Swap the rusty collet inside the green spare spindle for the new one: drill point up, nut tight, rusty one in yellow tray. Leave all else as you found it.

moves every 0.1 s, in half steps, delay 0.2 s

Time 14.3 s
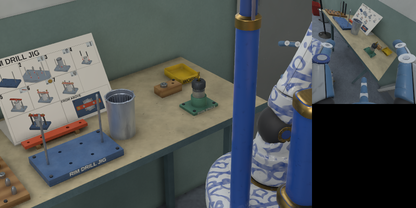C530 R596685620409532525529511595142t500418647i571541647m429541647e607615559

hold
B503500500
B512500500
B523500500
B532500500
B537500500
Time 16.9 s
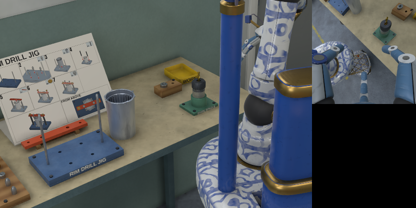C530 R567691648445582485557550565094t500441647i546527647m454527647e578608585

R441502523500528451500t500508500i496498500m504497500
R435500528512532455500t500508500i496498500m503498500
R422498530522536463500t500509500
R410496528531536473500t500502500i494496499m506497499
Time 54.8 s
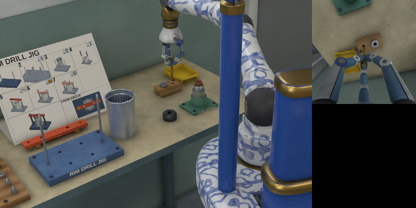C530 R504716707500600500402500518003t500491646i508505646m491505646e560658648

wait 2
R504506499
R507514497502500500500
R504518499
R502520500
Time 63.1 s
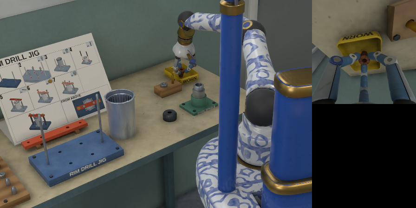C530 R515737731491596527402486516022t500481647i517509647m483510646e572667652

R502500498498500500500t500508497i490495495m508494496
Rt500503499i496498499m503498499e502508502
R500500500t500499500i501500500m499500500
Rt500499500i501500500m499501500
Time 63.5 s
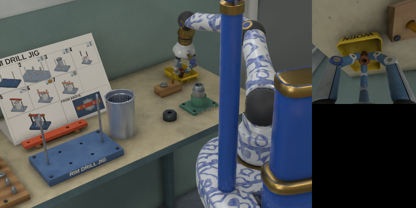C530 R515737731491596526402487517023t500481647i517510647m483510646e572668652

Rt500498500i502501500m499501500
R500494500t500498500i502501500m498501500
R501466496t500494500i506503500m495503500
R500434490502500500500t500498500i502501500m498501500
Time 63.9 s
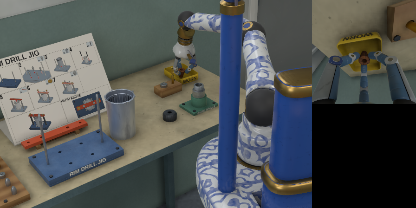C530 R515736731491596526402487517028t500479647i519511647m481511646e572668652

R489418472509500506500t500497500i503502500m498501500
R471418453514500511500e544434469
R460428435512500510500e536436467
R452440425507498505500e515442468
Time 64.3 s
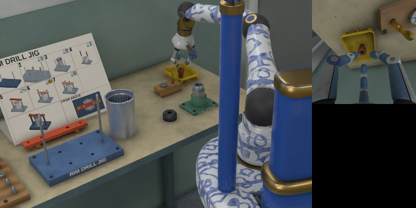C530 R512721726488594532403482516035t500475647i522513647m478513646e577657647

R446458420496498499500e489458478
R446474422485500493500e465478492
R453496439469500489500
R463514455460500485500
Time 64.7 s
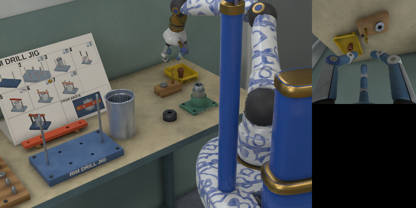C530 R502711709487594531403482515036t500474647i523513647m478513646e576647642

R473544469458498483500
R481566479462498484500
R489572490477500490500
R496566497
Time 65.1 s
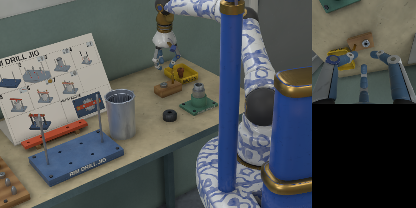C530 R496719701498600503402498518036t500474647i523513647m478513646e560656647

R500548498e504526511
R500532498
R500516500
hold
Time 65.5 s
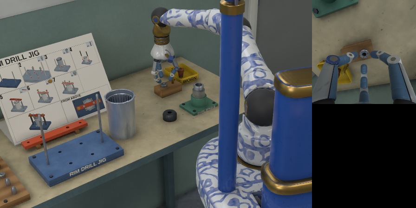C530 R496731700500600500402500518036t500474647i523513647m478513646e559662650

hold
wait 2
R500510500
R500520498
R500524498
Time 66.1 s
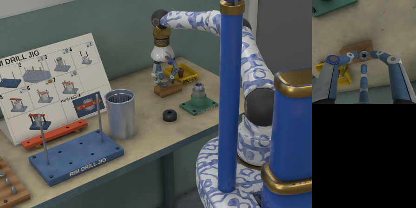C530 R496731701500600500402500518036t500474647i523513647m478513646e559663650

R500518498t500504499i497498499m502499500
R500510500t500506499i495497499m504498500
Rt500506500i495497500
Rt500504500i496498500m504498500
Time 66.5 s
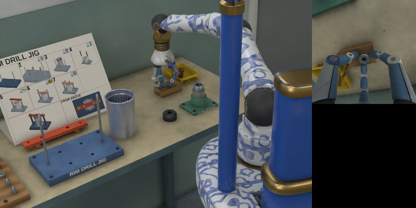C530 R496736700500600500402500518033t500476647i522512647m478512646e560664650

Rt500499500i496498500m504498500
Ri495497500m504498500
Rt500503499i498499499m502499499
R500502500t500507498i493496497m506496497
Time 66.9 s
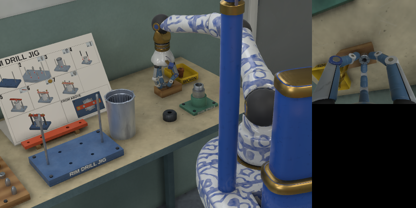C530 R496736700500600500402500518025t500479646i518510647m482510647e560664650

Rt500511496i489494494m511494494
Rt500510496i487493494m512493494
R500498500i488493494
R500482500
R500460500i488494494
R500438500
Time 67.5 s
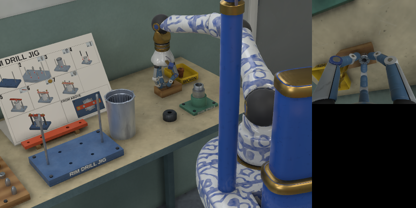C530 R496735700500600500402500518023t500481646i517509646m483510646e560664650

R503426496502500502500
R517436485519500509500e561442478
R537452470536502516500e614420462
R557458449541500519500e632408439
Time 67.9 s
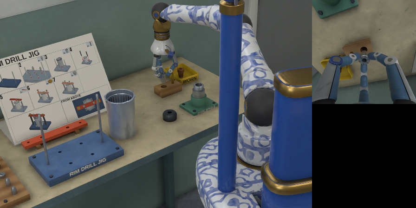C530 R497721699497600506402496518023t500481646i516510646m483510646e564655647

R568460434536500518500
R577462428520500512500
R579462426502500502500m512494494e582450424
R576466432483498493500e559478451
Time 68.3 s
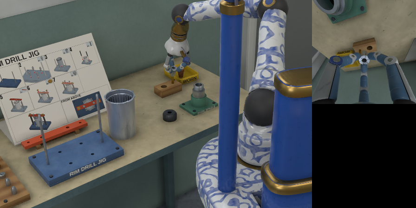C530 R510712688485594531403480515023t500481646i516510646m483510646e590636631

R569472441468498485500e534496477
R557484453457500481500e505510509
R540496466455500480500e487520530
R521512481470500487500
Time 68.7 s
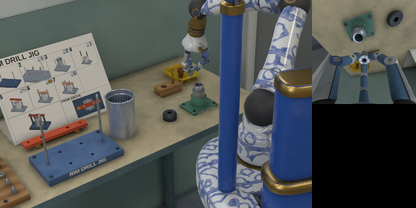C530 R525706674493599513402491518022t500481646i517510646m483510646e598633624

R505522493
R500516498496500497500
hold
hold
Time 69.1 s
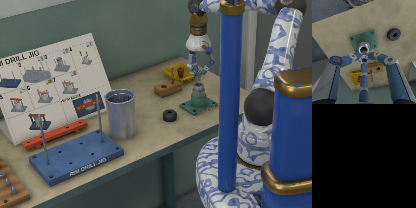C530 R528710671499600500402499518022t500481646i517510646m483510646e596636628

hold
hold
R502508500500500498500t500510496i488495495m512495495
R504518501501500496500
R502522500
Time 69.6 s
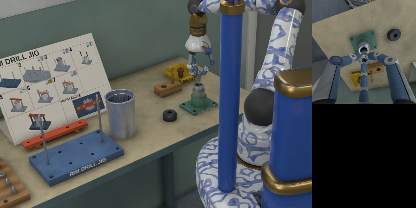C530 R528710672500600500402500518022t500481646i517510646m483510646e596636629

R500522500
R500528500i487494494m513493494
R500532498
R500526498
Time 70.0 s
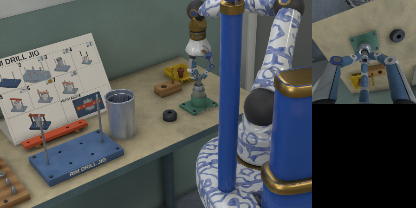C530 R528715672501600500402501518022t500482646i517511647m483511646e596637630

R500516500
hold
R500502500
Ri488495494m513494494e504506503
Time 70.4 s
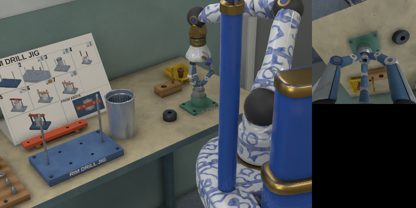C530 R528720671501600500402501518022t500482646i516510646m483511646e596638631

hold
hold
Rt500506497i491496496m509496496
Rt500502499i497499499m503498499
